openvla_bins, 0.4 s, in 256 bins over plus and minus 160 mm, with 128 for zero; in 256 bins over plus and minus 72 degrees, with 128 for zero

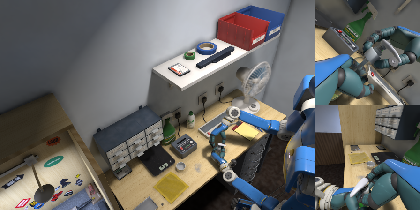R 364 248 1339, 11 99 9, -99 10 3, 21, tips 15 29 124, 21 65 125, 4 65 125. L 395 259 1415, 42 -61 67, 89 16 -42, 0, tips 13 -42 122, 19 -35 76, 5 -33 74. Base. Camera 1975, -9 -74 -66

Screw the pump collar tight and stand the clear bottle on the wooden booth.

128 130 130 128 128 128 16 128 128 128 128 128 128 128 128 128 128 128 128 128 128 128 0 128 128 128 128 128 128 128 128 128 128 128 128
